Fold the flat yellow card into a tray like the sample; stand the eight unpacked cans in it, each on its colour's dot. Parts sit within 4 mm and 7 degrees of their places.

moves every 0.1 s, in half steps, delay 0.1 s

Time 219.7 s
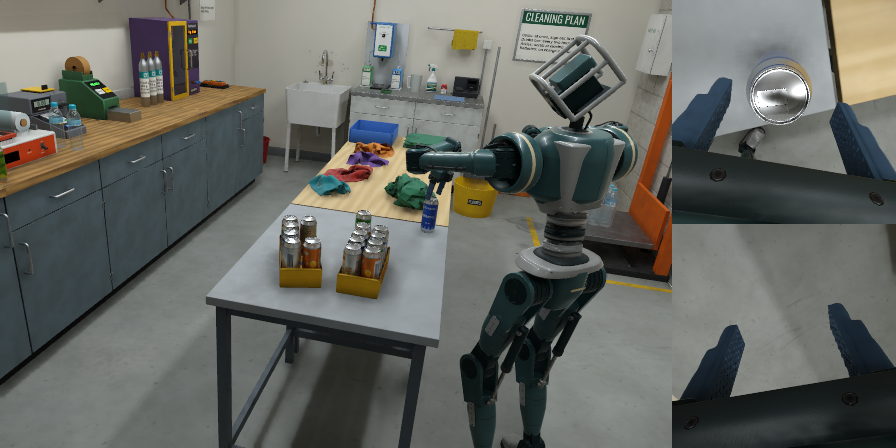C523 R695661760500600500410500543068e769599745 L605675749484598513562500578080e574618678

L500540500
L502520500500500500460
L500508500500500502460
L498504500502500502460
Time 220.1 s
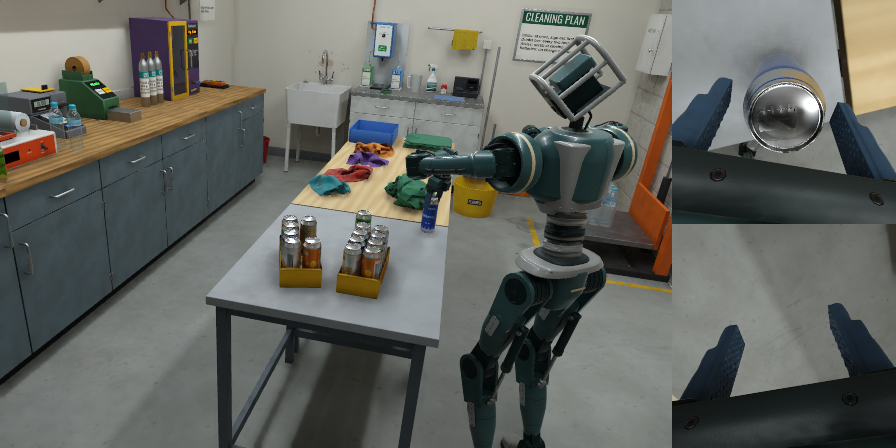C523 R695661760500600500410500543068e769599745 L605683749485598513563500578075e575622677

L500502500502500500460
L500502500500500500460
L500502500500500500490
L500502500500500498490
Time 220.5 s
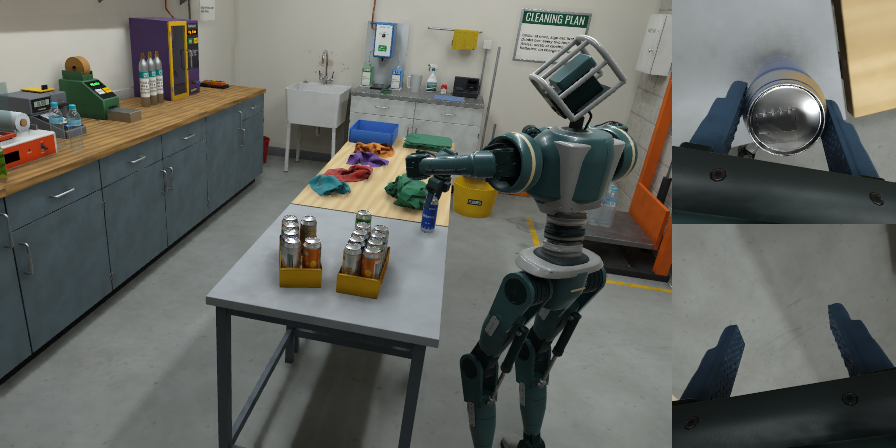C523 R695661760500600500410500543068e769599745 L604683749484598513563500578057e575622677

L500502500500500498490
hold
hold
hold
L487462489
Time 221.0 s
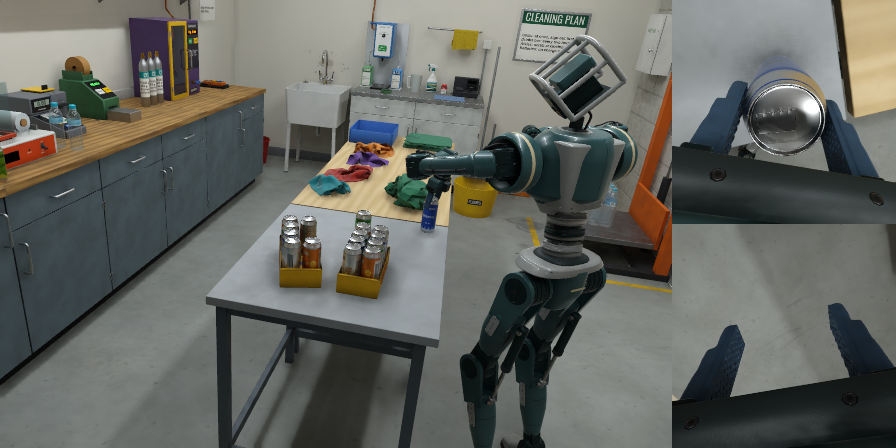C523 R695661760500600500410500543068e769599745 L604683749484598513563500578057e575622677

L471426477e467460476
L450412463e453448459
L438424451e449462443
L429436446e450470435
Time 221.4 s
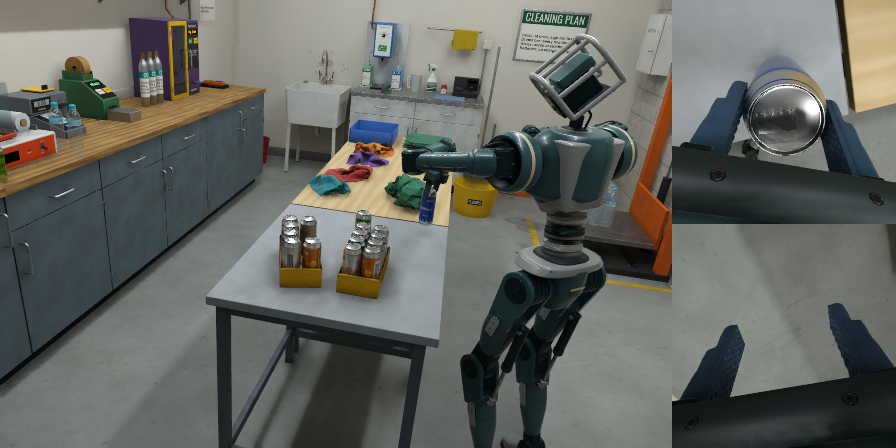C523 R695660760500600500410500543068e769598745 L599672744485598513563499578057e569616672

L429438446e456470435
L429438444500500502500e460470430
L429438444e466470431
L427440444e470468429
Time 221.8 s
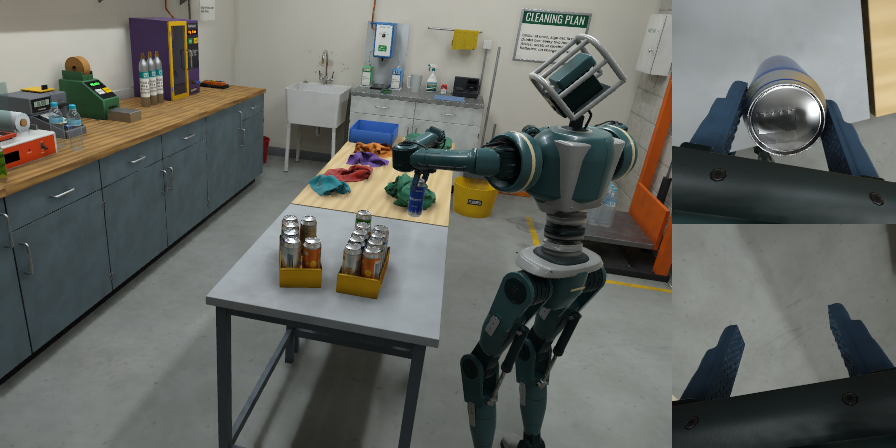C523 R695660760500600500410500543068e769598745 L584659732484598513563499578057e560610658

L427442446
L427442444500502500500
L427444442
L425452440
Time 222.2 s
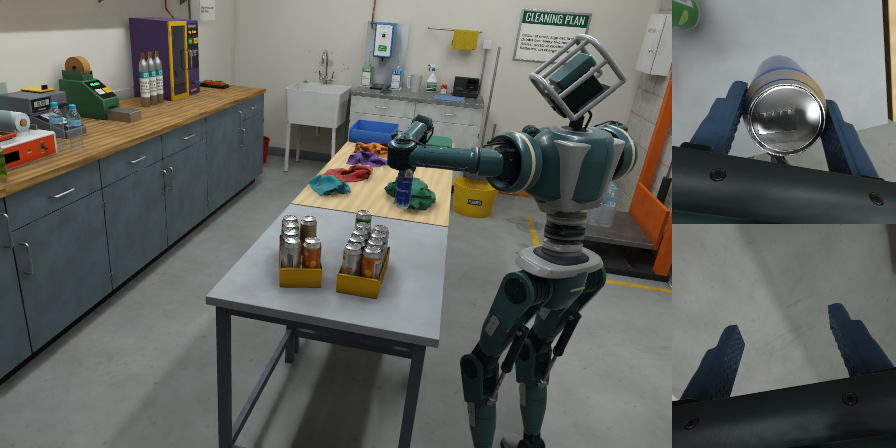C523 R695661760500600500410500543068e769599745 L569647720485598513563499577057e554604643

L423462438498500502500
L418472437
L418482437
L416490435
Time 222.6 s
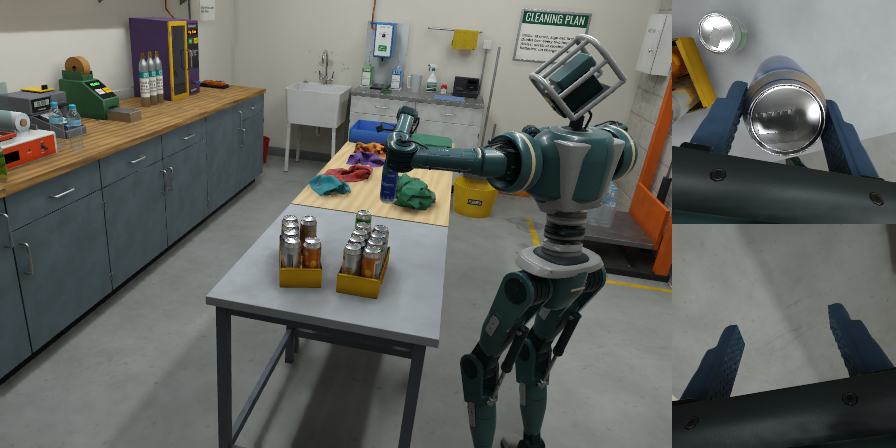C523 R695661760500600500410500543068e769599745 L553639707484598513564500577057e552602628

L414496433
L416500433
L416502433500502502500
L416504435
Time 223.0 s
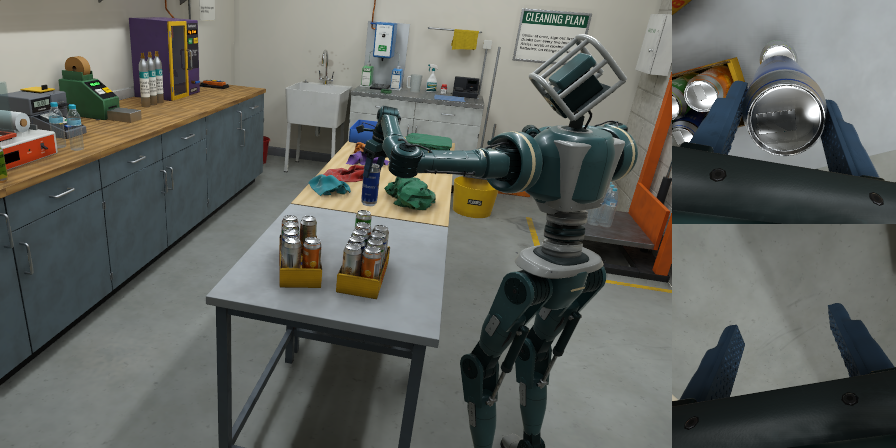C523 R695661760500600500410500543068e769599745 L535638693485598513564500577057e553601614

L416504433
L416504433
L416506433
L416506433
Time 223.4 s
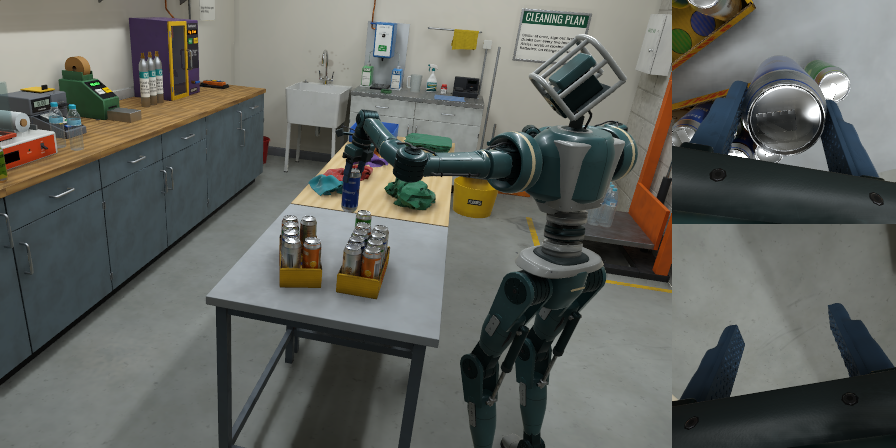C523 R695661760500600500410500543068e769599745 L517640679485598513565500576057e555601604

L423506438
L451502461
L484498486
hold
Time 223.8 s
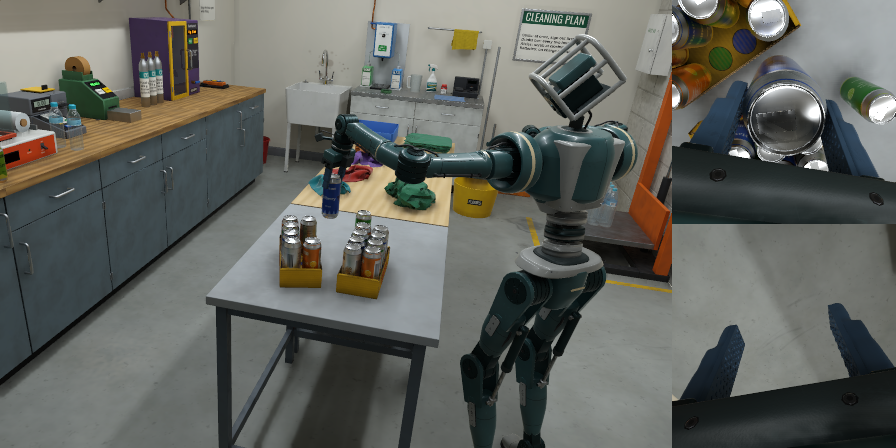C523 R695660760500600500410500543068e769599745 L502641667485598513564500576057e556601601

hold
hold
hold
L480500486
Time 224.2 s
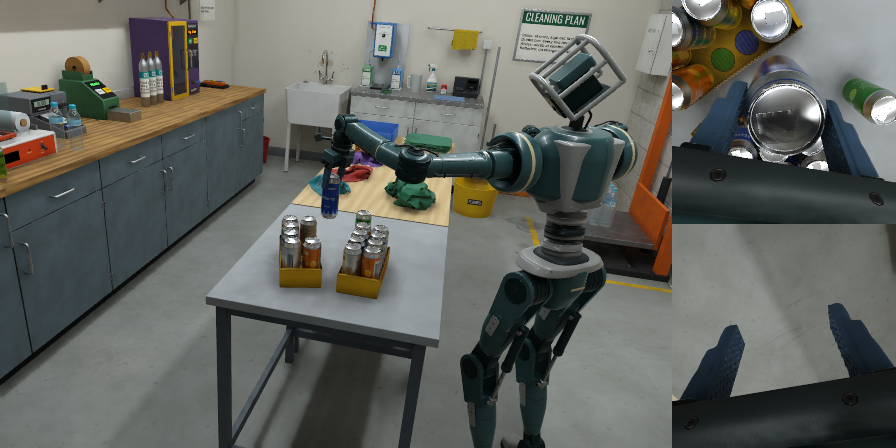C523 R695661760500600500410500543068e769599745 L502641666485598513564500576057e556601601

L460502470
L449506462
L451506461
L458506467
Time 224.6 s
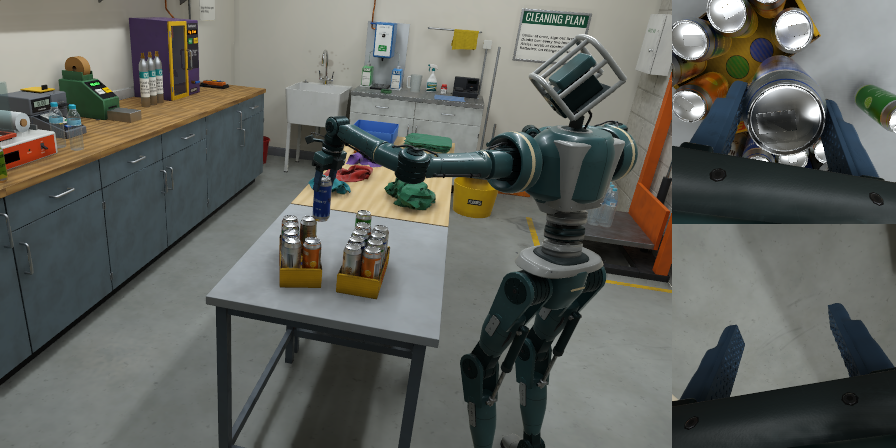C523 R695661760500600500410500543068e769599745 L494643660485598513564500576057e556601602

L467512474
L480532486
L492552497
L494570503
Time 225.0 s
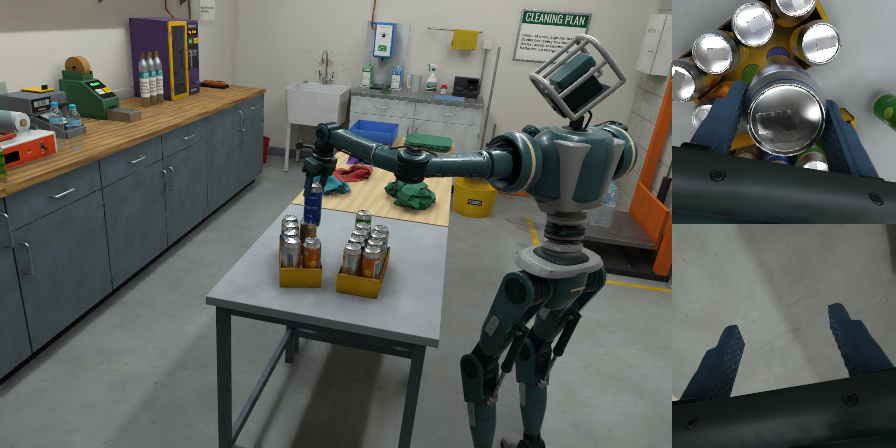C523 R695661760500600500410500543068e769599745 L488648656485598513565500576057e556602603

L493576505
L495574507
L496566504e493506513
L500562500
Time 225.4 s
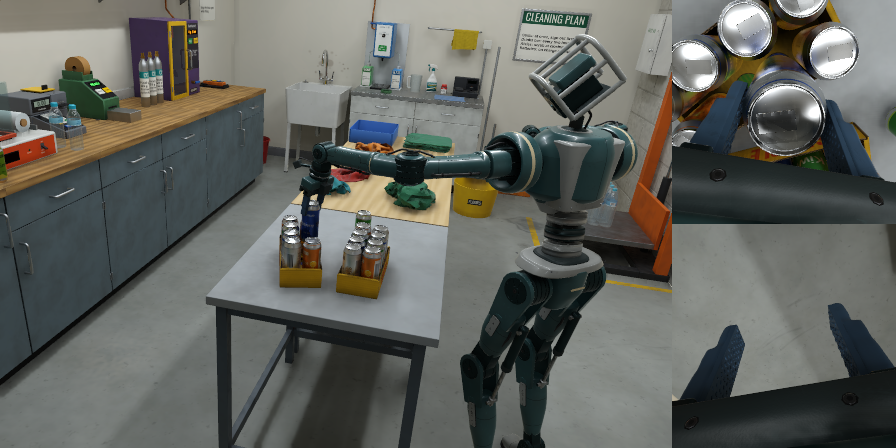C523 R695661760500600500410500543068e769599745 L487664657485598513565500576057e555604605

L502558500
L504564500
L502562500
L502546500
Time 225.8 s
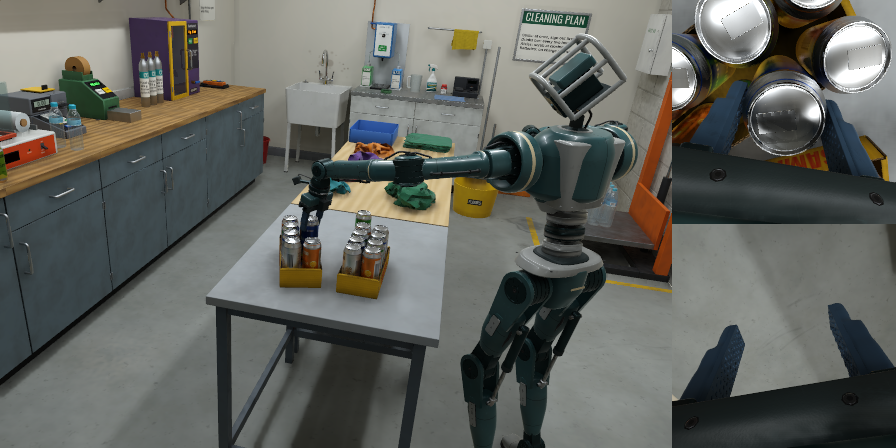C523 R695661760500600500410500543068e769598745 L487678657485598513564500576057e555606607

L502528500500500500511
L500512498
L502508498
L500506500
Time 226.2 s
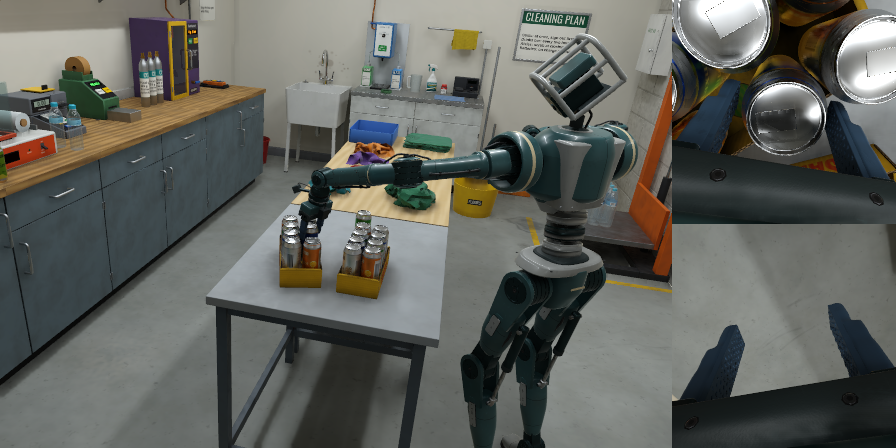C523 R695661760500600500410500543068e769598745 L487683657484598513564500576068e555608609

hold
hold
hold
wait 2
L500456500
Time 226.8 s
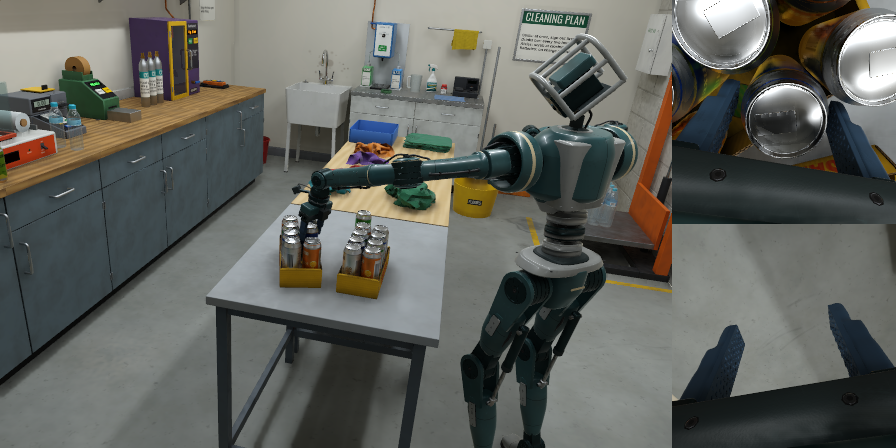C523 R695661760500600500410500543068e769598745 L487684657484598513564500576068e555608609

L502412502500500500512
L515396510498500500500
L533414526498500498500
L556448546495500494500
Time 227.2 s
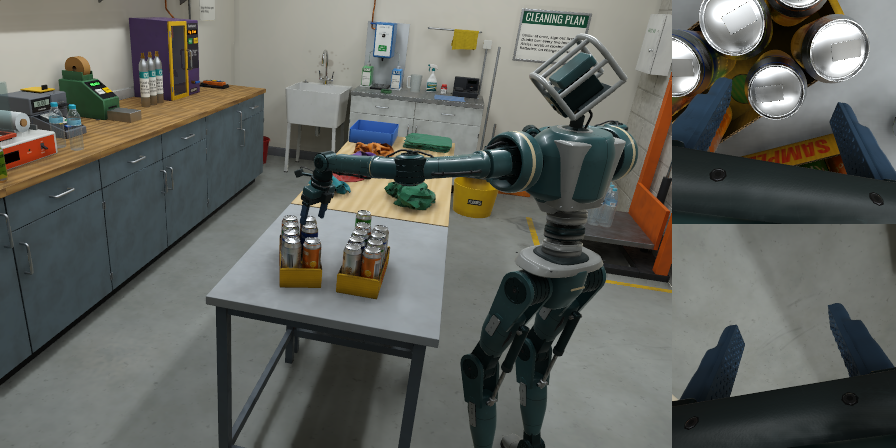C523 R695661760500600500410500543068e769598745 L489667659484598513564500576080e555605605

L575484560493500491500
L586502569493500491500
L589504570493498491500
L590506568493498491500
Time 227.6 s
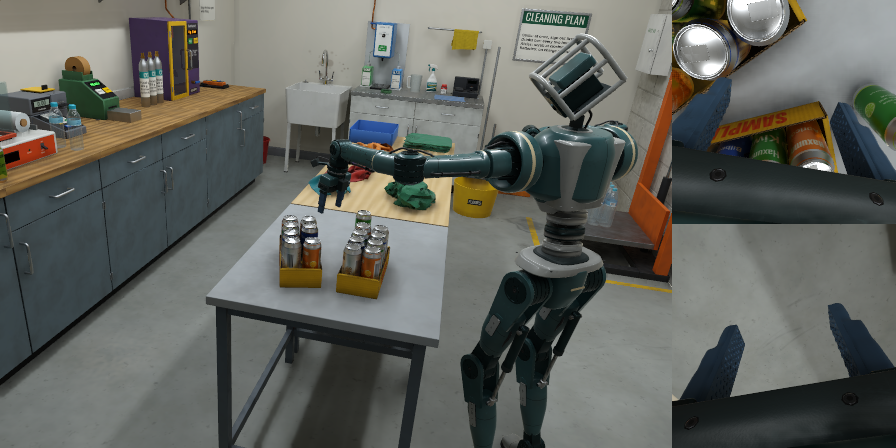C523 R695661760500600500410500543068e769598745 L505663671490599508564500577080e555604606

L586506567493498491500e490500537
L588508568495500491500
L586510569495500491500
L584526565493500491500
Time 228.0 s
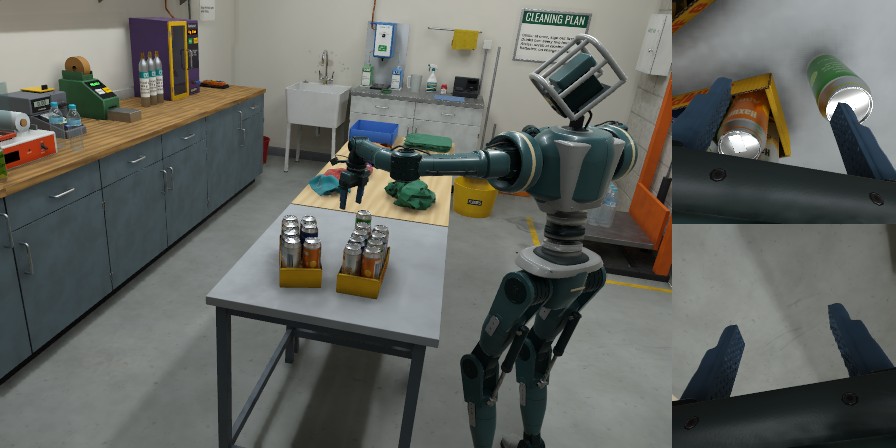C523 R695661760500600500410500543068e769599745 L523665686495600504564500577080e553605613

L577536560493498493500
L546528535495498494500
L517510512
hold
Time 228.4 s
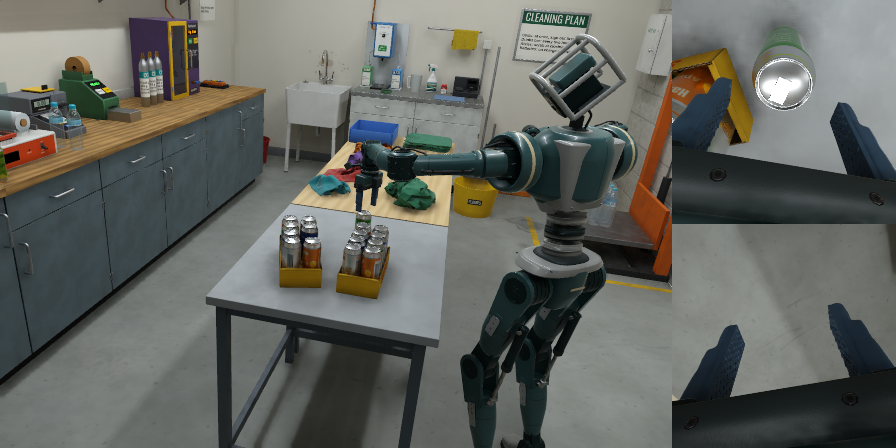C523 R695661760500600500410500543068e769598745 L535670696500600499563501578080e553608624

hold
hold
hold
L492524501
L486546504502500500500
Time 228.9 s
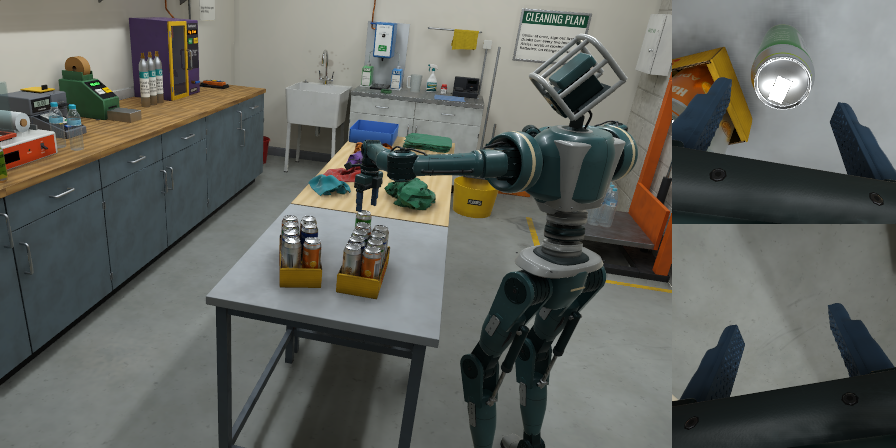C523 R695661760500600500410500543068e769598745 L536670696500600499563500578080e553608624

L490558503
L496552502
L500538500
L500522500500500502460
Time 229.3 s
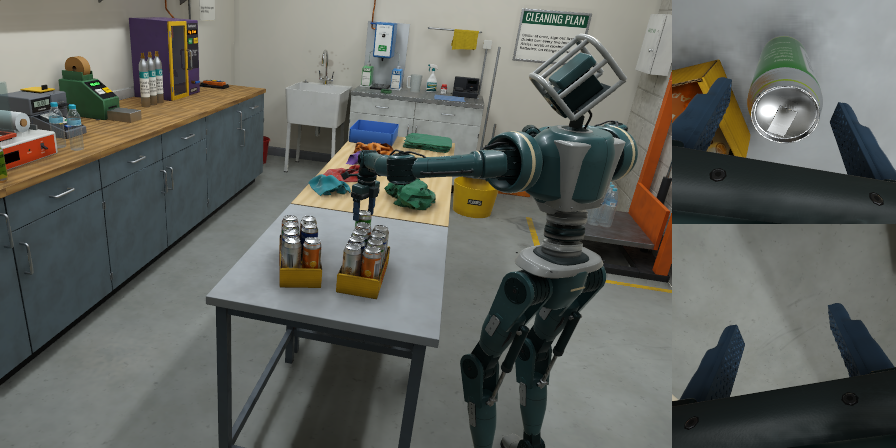C523 R695661760500600500410500543068e769598745 L534680697500600500563500578080e553611625

L500510500500500500460
L502504500500500500460
L500502500500500500460
L500500500500500500460
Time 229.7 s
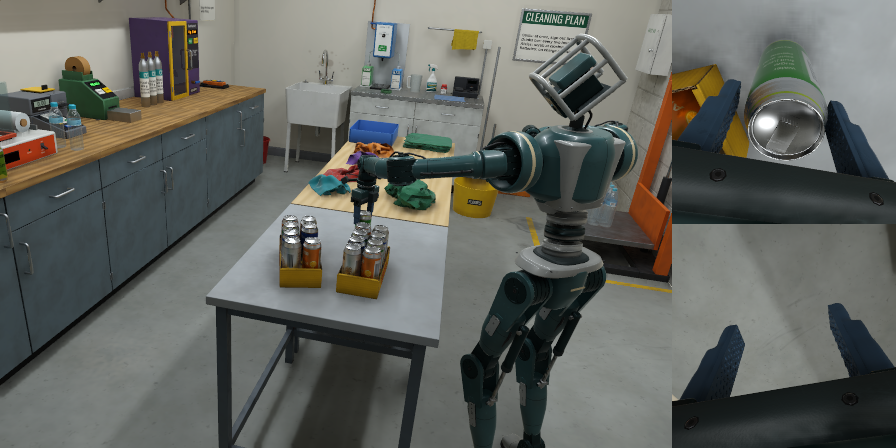C523 R695661760500600500410500543068e769598745 L534684696500600500563500578063e553612626

L500500500500500500490
L500500500500500500490
L500500500500500500490
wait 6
L491458495
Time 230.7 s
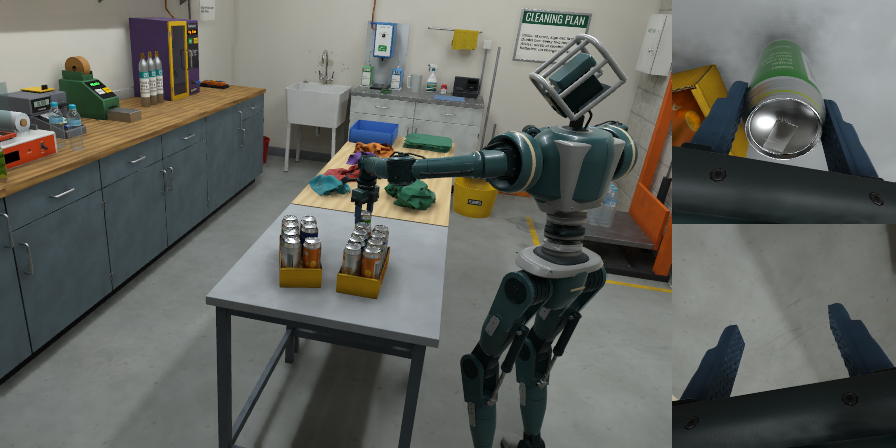C523 R695661760500600500410500543068e769598745 L534684697500600500563500578057e553612626

L483416488
L471394479
L464398468
L456402465
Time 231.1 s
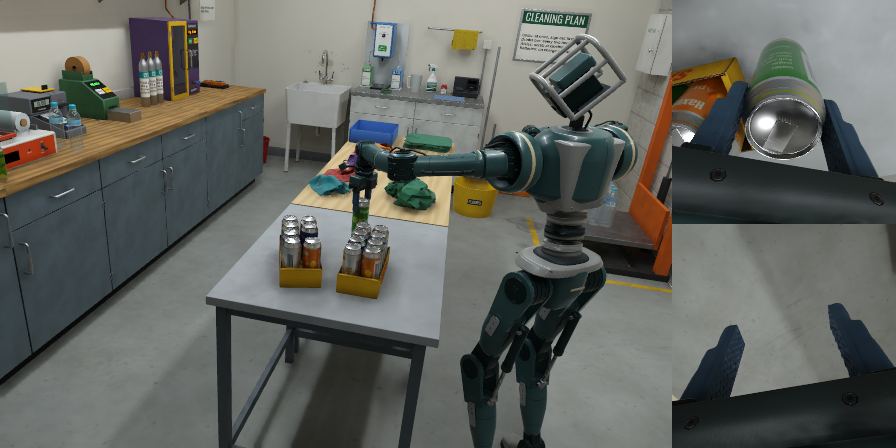C523 R695661760500600500410500543068e769598745 L530668693500600500563500578057e553608623

L456406465
L456408467
L454408465500500502500
L447424456
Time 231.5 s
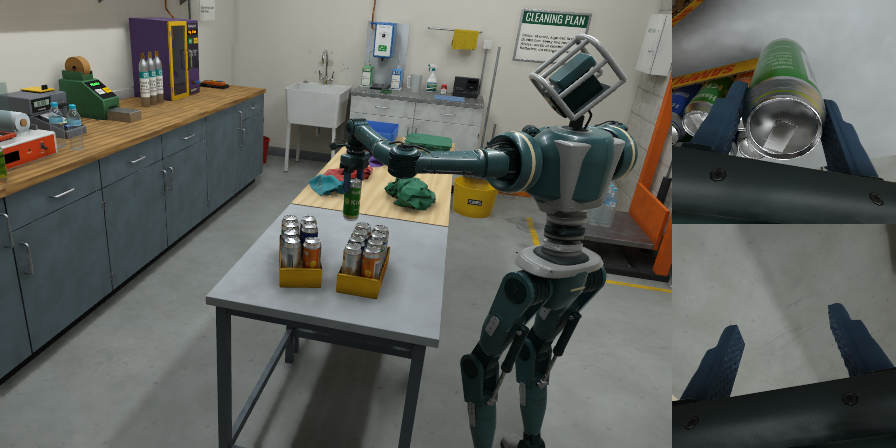C523 R695661760500600500410500543068e769598745 L520648686501600500563499578057e553603619

L436442447
L427470440
L420494437
L418512435
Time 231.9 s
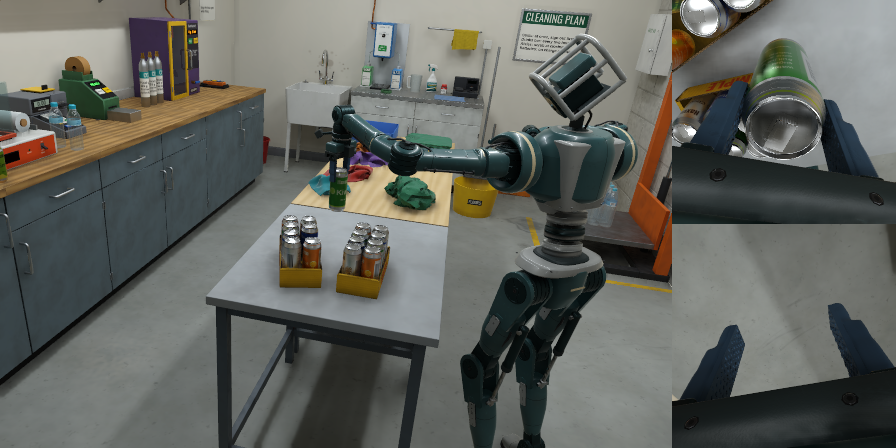C523 R695661760500600500410500543068e769598745 L507638674501600501563499578057e553600617

L424516438498500502500
L453512459
Re500500498 Le500492502
hold
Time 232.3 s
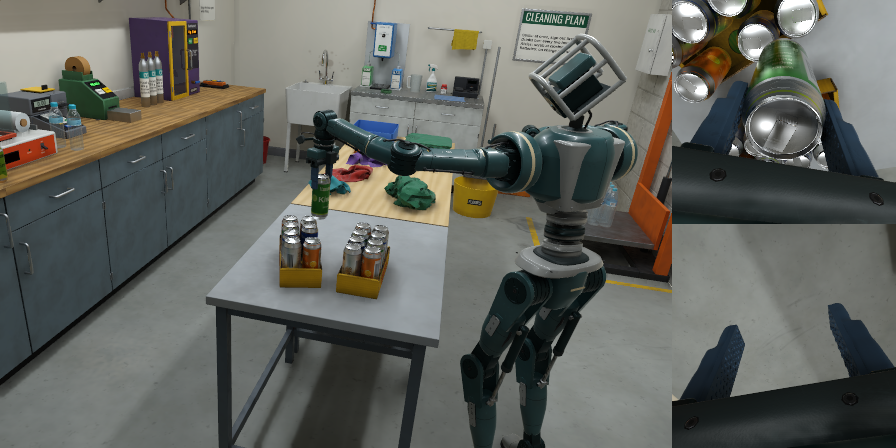C523 R695661760500600500410500543068e769598745 L494641663500600500563500578057e553600618

hold
hold
L499500470
L499502438
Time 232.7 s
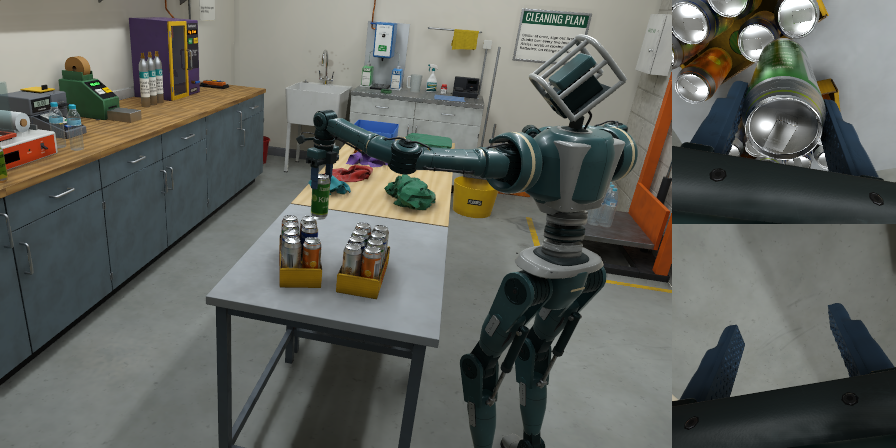C523 R695661760500600500410500543068e769598745 L494641663500600500563500578057e553599618

L501504419
L501504423
L501506437
L499512456
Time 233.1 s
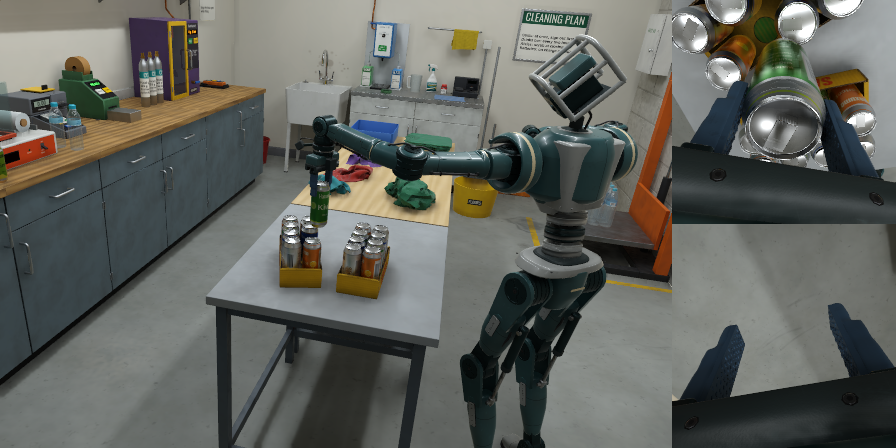C523 R695660760500600500410500543068e769598745 L494643647500600500563500578057e555600606

L497532476
L495552493
L484568498
L473572497
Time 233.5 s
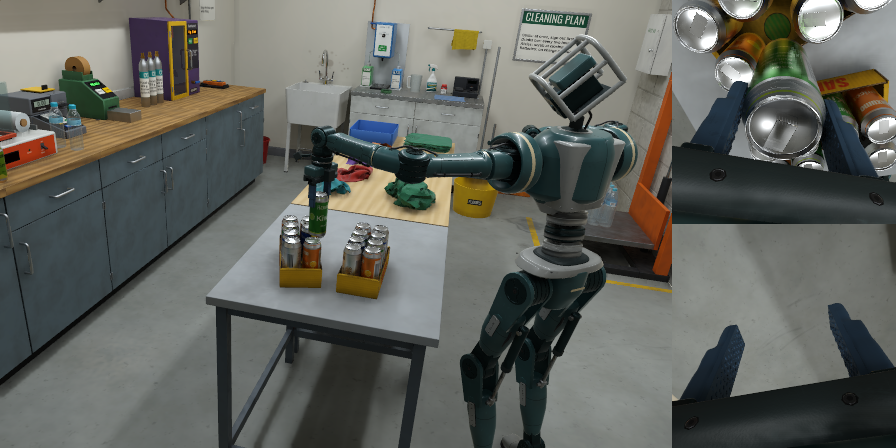C523 R695661760500600500410500543068e769598745 L493651643500600500563500578057e556601602

L473572497
L484566498
L494564499
L502562500
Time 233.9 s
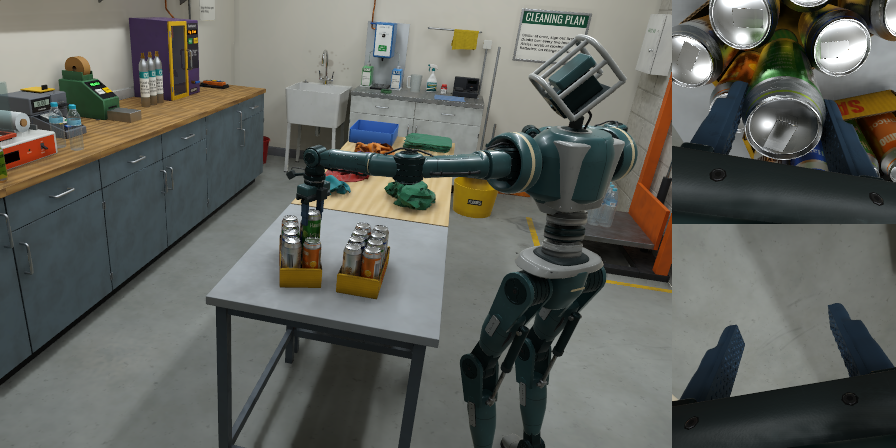C523 R695661760500600500410500543068e769598745 L488667643500600500563500578057e555604607

L504564500
L502564500
L500548500
L500528500500500500511
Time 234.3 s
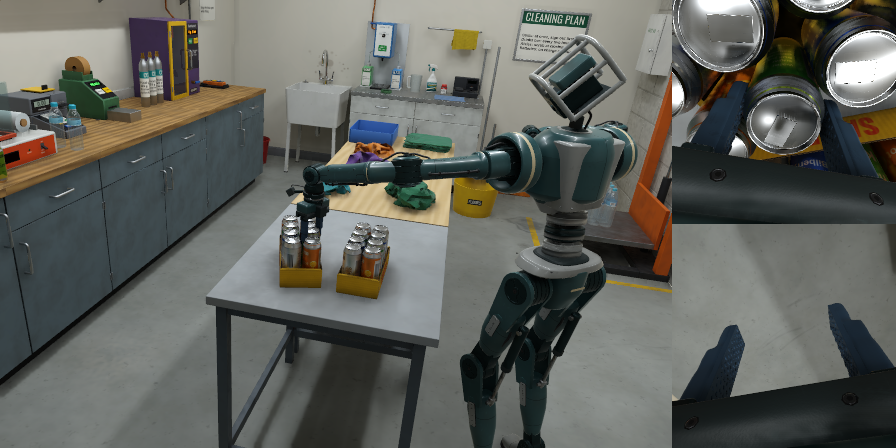C523 R695661760500600500410500543068e769598745 L489681643500600500563500578057e554607610

L502512500
L500512500
hold
hold
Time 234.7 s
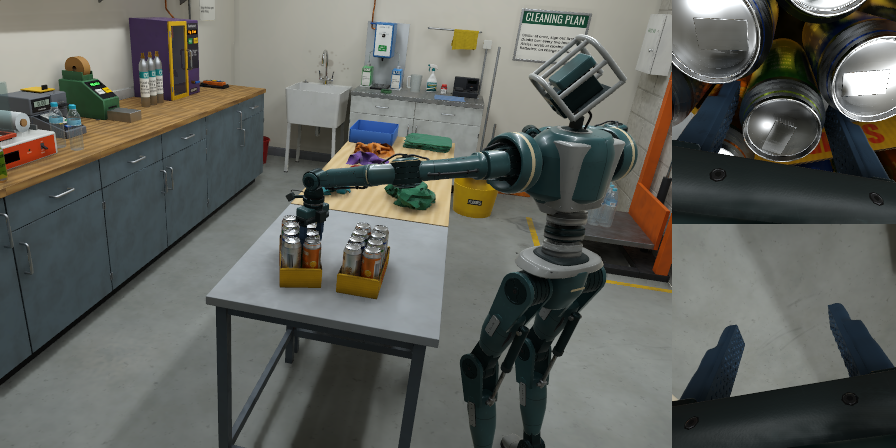C523 R695661760500600500410500543068e769598745 L489684643500600500563500578068e554609611

L500500500
hold
L500494500
L500460500
L500422498
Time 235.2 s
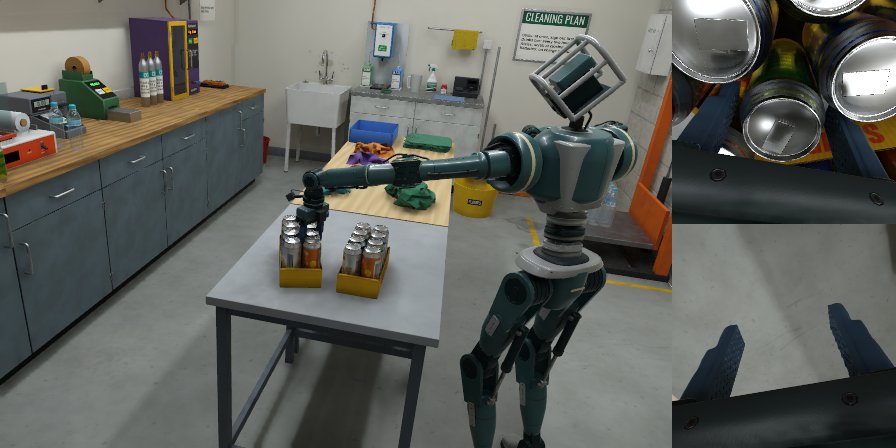C523 R695661760500600500410500543068e769598745 L489682643500600500563500578068e554609611

L498402496
L495402493500498502500
L490418487505488506500
L486430480507478509540
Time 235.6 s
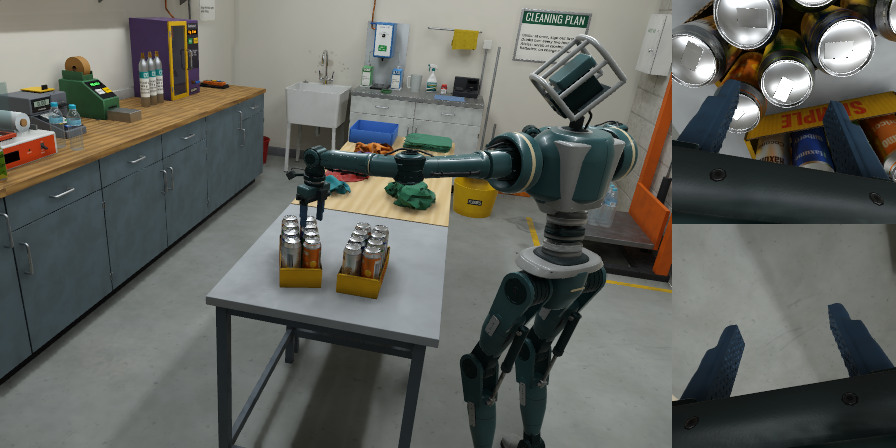C523 R695661760500600500410500543068e769598745 L488663642498600501562500579068e555604607

L481438476509472511540
L481440476510470513540
L481440474508470515534
L481440472506470515500
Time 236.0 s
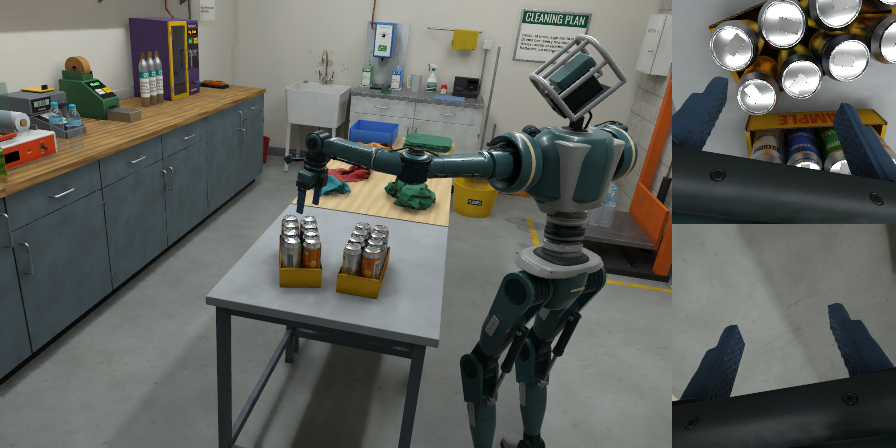C523 R695661760500600500410500543068e769598745 L485650636489599506544500590090e557601600

L479440472506470515500
L481446474506472515500
L488466483503484510500
L495488493500494504500
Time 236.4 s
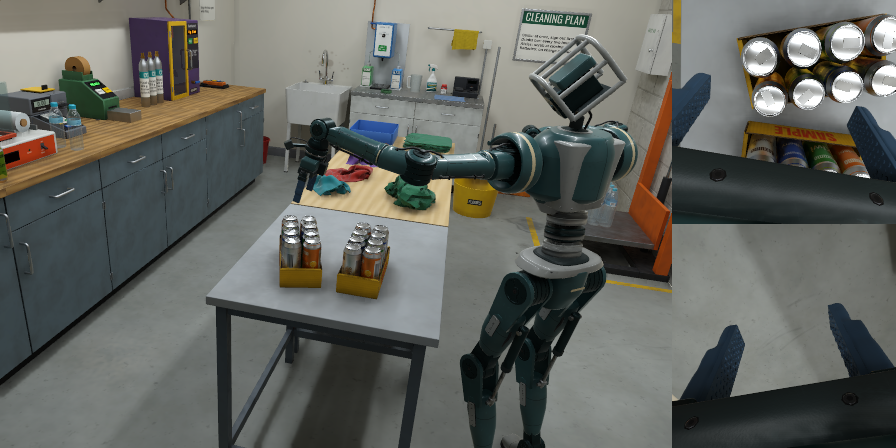C523 R695661760500600500410500543068e769598745 L481638631477597506525500597110e559600595

hold
hold
hold
hold
